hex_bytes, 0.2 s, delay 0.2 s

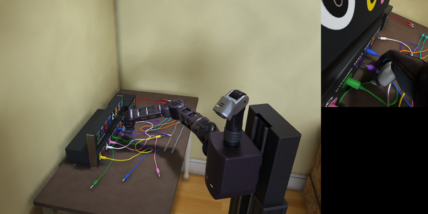R -211 1023 1502, -40 91 -11, 23 21 95, 1, tips 15 31 89, 15 51 90, 6 38 52, -8 36 47, -18 35 43. Base. Camera 1054, 1 48 88, 100 -1 0

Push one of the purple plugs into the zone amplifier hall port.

80E7EF8018089537F0FFF7FB8107F4802808812800800800800800800800800800800800800
